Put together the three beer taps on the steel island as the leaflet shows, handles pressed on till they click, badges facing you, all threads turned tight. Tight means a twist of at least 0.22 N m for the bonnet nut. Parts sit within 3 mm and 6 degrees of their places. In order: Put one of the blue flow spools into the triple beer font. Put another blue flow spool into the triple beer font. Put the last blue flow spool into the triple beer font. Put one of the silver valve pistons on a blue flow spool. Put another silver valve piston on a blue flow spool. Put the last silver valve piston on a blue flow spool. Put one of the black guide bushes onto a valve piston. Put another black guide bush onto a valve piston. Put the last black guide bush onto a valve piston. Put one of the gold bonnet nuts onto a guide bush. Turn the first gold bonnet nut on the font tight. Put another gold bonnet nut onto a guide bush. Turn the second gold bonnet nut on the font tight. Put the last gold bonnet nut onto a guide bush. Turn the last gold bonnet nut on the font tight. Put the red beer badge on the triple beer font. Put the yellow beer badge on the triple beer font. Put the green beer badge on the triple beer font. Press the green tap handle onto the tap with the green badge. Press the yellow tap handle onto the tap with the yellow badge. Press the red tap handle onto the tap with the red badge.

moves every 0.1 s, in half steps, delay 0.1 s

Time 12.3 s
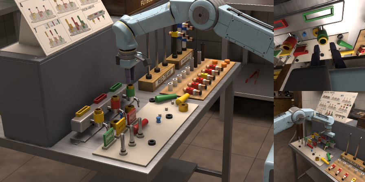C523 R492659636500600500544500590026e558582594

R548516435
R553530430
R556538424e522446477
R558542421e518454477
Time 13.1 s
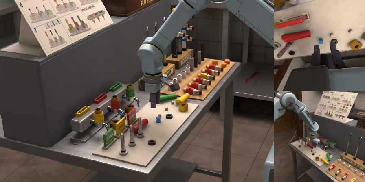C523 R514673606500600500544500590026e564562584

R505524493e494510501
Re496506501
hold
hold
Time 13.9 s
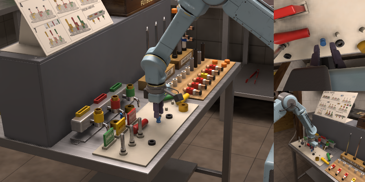C523 R515681605500600500544500590026e562566585

R500514500
hold
R500500500
hold
R500500500500502500486
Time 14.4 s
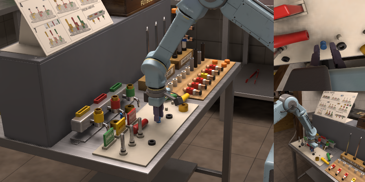C523 R515683605500600500544500590026e561567585

R502500502
R501500504
R501500504
R500500502500500500494
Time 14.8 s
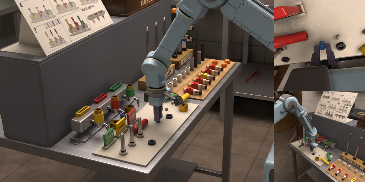C523 R515683605500600500545500589015e561567586

R500500500
hold
hold
R500486500
R496472499
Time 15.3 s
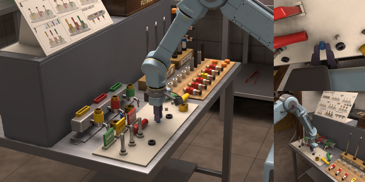C523 R515683605500600500545500589015e561566585

R479452502
R460442507
R439442514
R424446515
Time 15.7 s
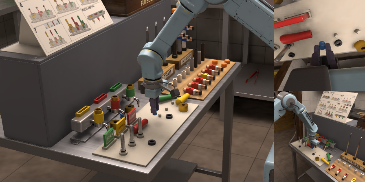C523 R509672607500600500545500589015e562564583

R420452517
R418448518
R418448516
R420452517
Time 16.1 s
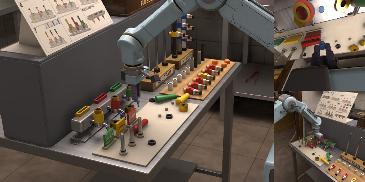C523 R492660610500600500545500589015e556571582

R431470514
R445490511
R466510506
R485522504
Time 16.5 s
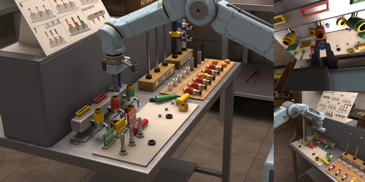C523 R478655613500600500545500589015e549582582

R498518502
hold
hold
hold
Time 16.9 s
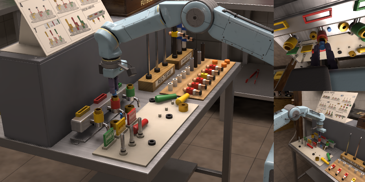C523 R477658613500600500545500589015e549584582

hold
R502504502
R502508502
R502512502
R500512500
R500512500
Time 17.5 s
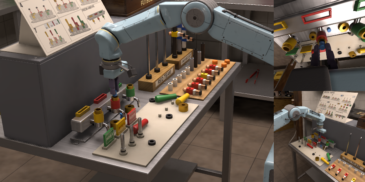C523 R478660614500600500545500589015e549585582

R500512500
R500512500
R500508500
R500504500
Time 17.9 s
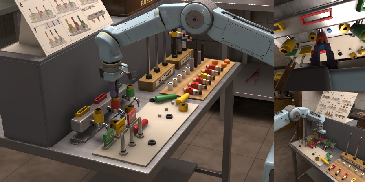C523 R478662614500600500545500589015e548586583

hold
hold
R500500500500500500511
hold
hold
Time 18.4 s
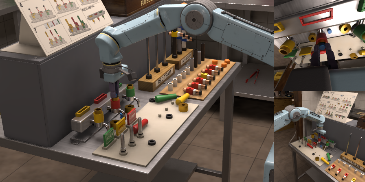C523 R478663614500600500545500589024e548586583

hold
R500496500
R500486498500504500500
R500480500498514500500
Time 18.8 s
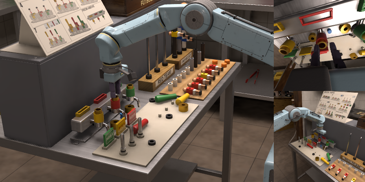C523 R478662614500600500545500589026e549585582

R505484505494534499500
R508494510490550500500
R510498512489558502500
R510498512488562500500
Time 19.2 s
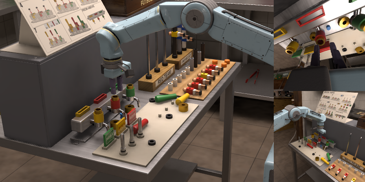C523 R479659615499600495568505573026e550584584

R508500512488562500500
R508500512488564500500
R508500512487562502500
R508500512487562502500
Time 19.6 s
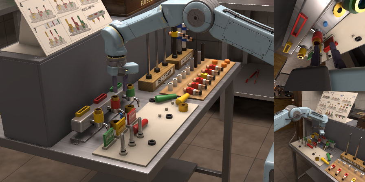C523 R481659617495599487594509533026e551583586

R508500512488562500500
R506500511488562500500
R506500511490562500500
R508500512490562500500
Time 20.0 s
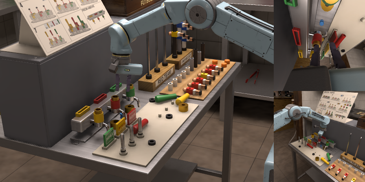C523 R482659620487598482598510486026e553581587

R506500511487562502500e513482506
R508504514487562502500e513484506
R508506514487562502500e510484502
R508506512488562500500
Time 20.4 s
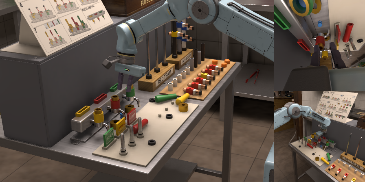C523 R484660623478596482581508442026e556577588

R507510516488564500500
R507522516490556500500
R506548511492542501500
R503566507496526501500
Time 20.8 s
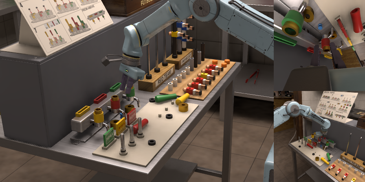C523 R486664626470594485548501412026e555577587

R497560504498514500500
R494538499
R496518497
hold
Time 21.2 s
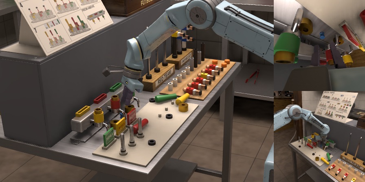C523 R485675626469594486540500408026e553583588

hold
R500500500
R498504500
R494514497
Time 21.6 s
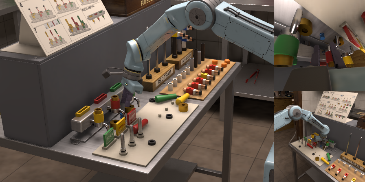C523 R485675626469594487540500408026e553583588

R490524496
R489534494
R489538494
R489532496
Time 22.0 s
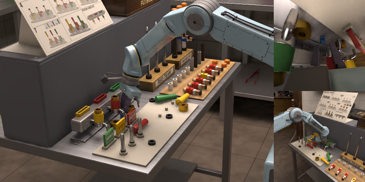C523 R483682625469594486540500408026e551588589

R492522497
hold
hold
hold
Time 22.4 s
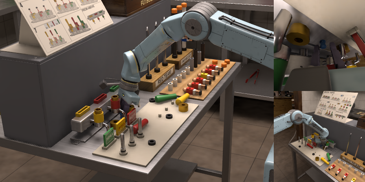C523 R482685624469594487540500408026e550591589

R500500500500500502486
R500500498
R500500498500500500500
hold
R500500500500500500494
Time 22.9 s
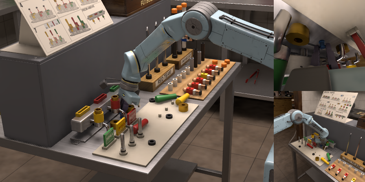C523 R482685624469594487540500408016e550590589

hold
hold
hold
R500486500
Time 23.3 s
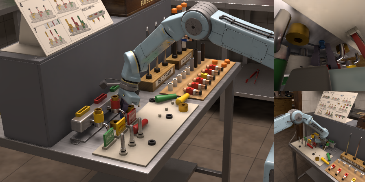C523 R482685624469594487540500408015e550590589

R500466500
R500438498
R500416498
R497402495500496500500
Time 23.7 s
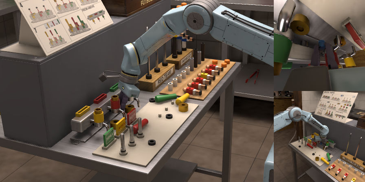C523 R482672624468594487540500408015e552582586

R492402486500492500500
R481420468500482498500
R474444451500472498500
R468468442500466500500
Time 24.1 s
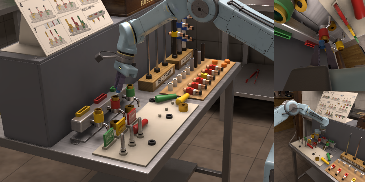C523 R478655617471594483552500414015e553575582

R468486442500464500500
R468498440498464500500
R468506440498466500500
R468508440500466500500
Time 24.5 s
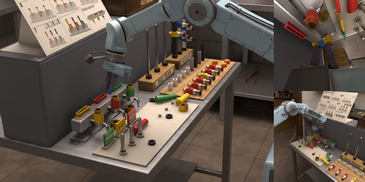C523 R471653605477594475572500431015e550578578

R468508442500466500500
R470508442500466500500
R472508450500470500500
R480516464500478500500
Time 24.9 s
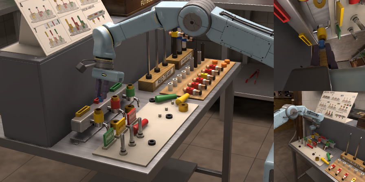C523 R465655593483594470587500451015e545586575

R489522480500488500500
R497514493
hold
R500500500
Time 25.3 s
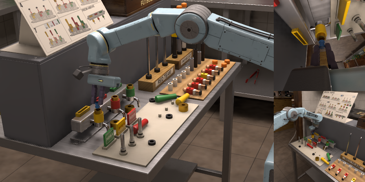C523 R463658590485594470589500455015e543589574

hold
R500500500
R500506500
R500510500
R502512500
R502510502
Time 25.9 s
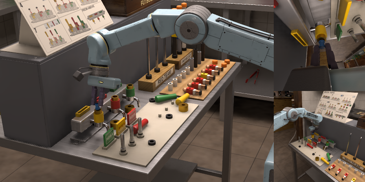C523 R464660590485594470589500455015e543589574

R500510502
R500512500
R500510500
R500506500
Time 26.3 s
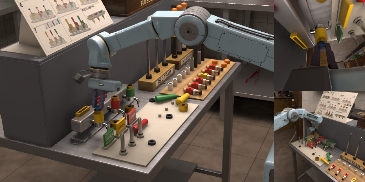C523 R464662590485594470589500455015e543590574

hold
hold
R500500500500500500510
R500500500500500500507
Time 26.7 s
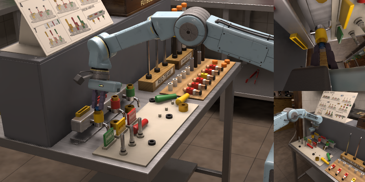C523 R464662590485594470589500455017e543591574

hold
hold
hold
R500490498500498500500
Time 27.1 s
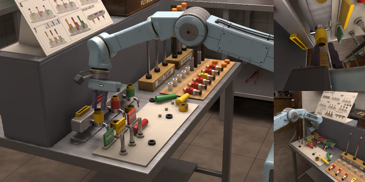C523 R464662590485594470589500455022e543590574

R503478492502494500500
R518478469510478500500
R537488439518458499500
R549494419523446498500
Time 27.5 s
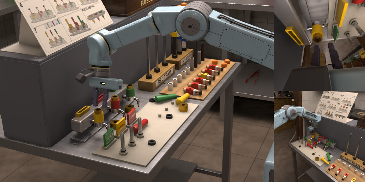C523 R468659583490596474596503471022e544582569

R551496416525440498500
R551498416525440498500
R551498416525440498500
R548506423523446498500e520452443
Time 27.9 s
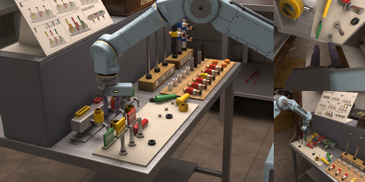C523 R479658565498599490599503516022e548567554

R540518434518454499500
R526528456513470498500
R512534478506486499500
R503526494502496500500
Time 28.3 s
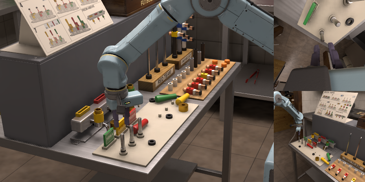C523 R485663554500600500592500540022e549564547

R500512500
hold
hold
hold
hold
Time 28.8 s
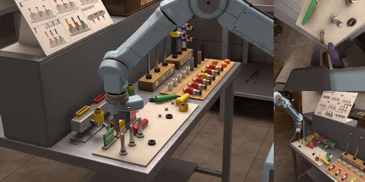C523 R485665554500600500592500540022e549564547

R500512500
R500522500
R500528500
R502528498
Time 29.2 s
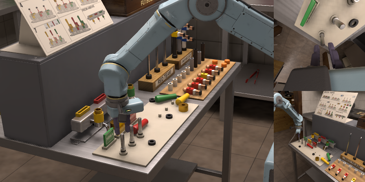C523 R485669554500600500592500540022e548566547

R502526500
R500520500
R500512500
hold
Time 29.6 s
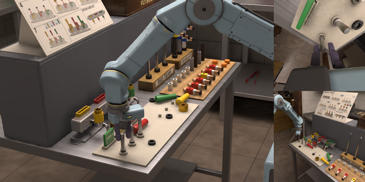C523 R485673554500600500592500540022e546569547

hold
hold
R502500500500500500486
R504500503
hold
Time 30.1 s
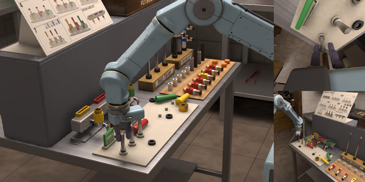C523 R485673555500600500592500540014e546568547

hold
hold
R500486500500500500495
R500468502
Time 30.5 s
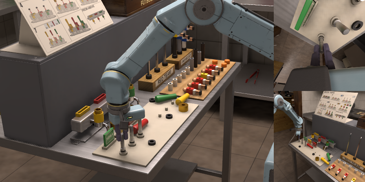C523 R485672555500600500592500540011e547568547

R491446515
R480434531
R468438553
R458446568
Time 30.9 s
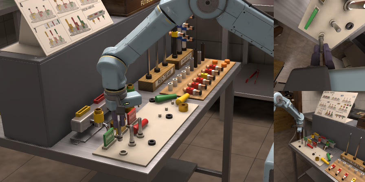C523 R481660561500600500592500540011e549564550

R453454573
R453454573
R454452575
R455456573
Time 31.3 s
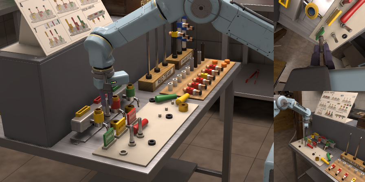C523 R471649577500600500592500540011e546572558

R458470566
R467490551
R481510529500500500500
R492522513
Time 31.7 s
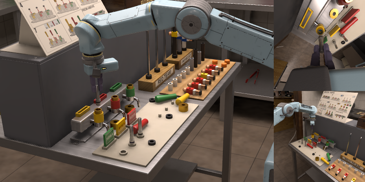C523 R465646589500600500592500540011e542585565

R498516502
hold
hold
R500500500
R500506500
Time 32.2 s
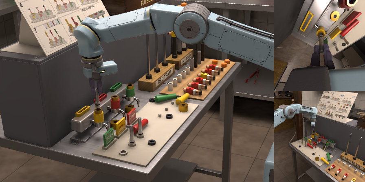C523 R464649589500600500592500540011e541586565

R500510502
R500510502
R500510502
R500510500
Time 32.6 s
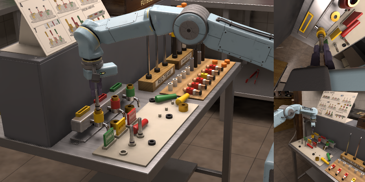C523 R464650589500600500592500540011e541587565

R500512500
R500512500
R500512500
R500510500
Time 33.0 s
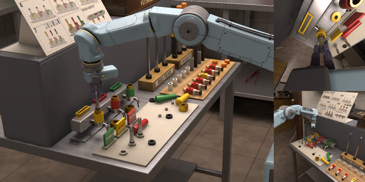C523 R464653589500600500592500540011e541588565

R500510500
R500512500
R500512500
R500510500
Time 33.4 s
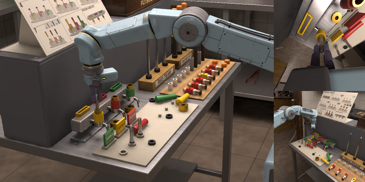C523 R464656589500600500592500540011e540589565

hold
hold
R500500500
hold
hold
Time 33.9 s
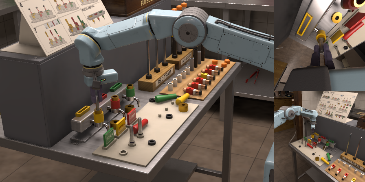C523 R464656589500600500592500540011e540589565

hold
hold
hold
R500500500500500500511
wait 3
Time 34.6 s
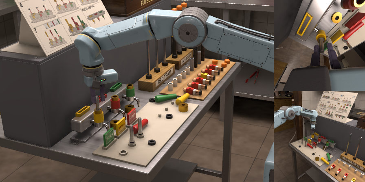C523 R464656589500600500592500540022e540589565

R500494500
R498482500
R505468493
R522460481
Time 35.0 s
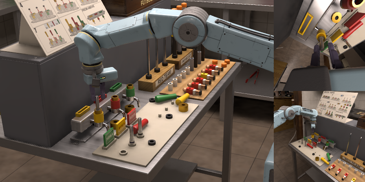C523 R464652589500600500592500540022e541586565

R538472470
R551502462
R561528456
R568538449
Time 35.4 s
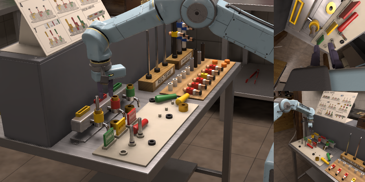C523 R475652581500600500592500540022e547570560

R572542446
R572544448
R563542454
R540536470
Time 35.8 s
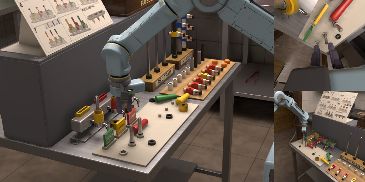C523 R489661570500600500592500540022e553561555

R519532487
R505520497
hold
hold
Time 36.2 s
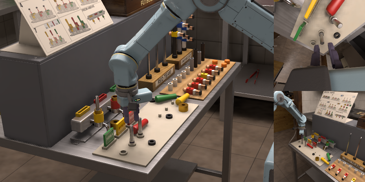C523 R492665568500600500592500540022e552561554

hold
R500510500
R500522500
R500530498
R500528498
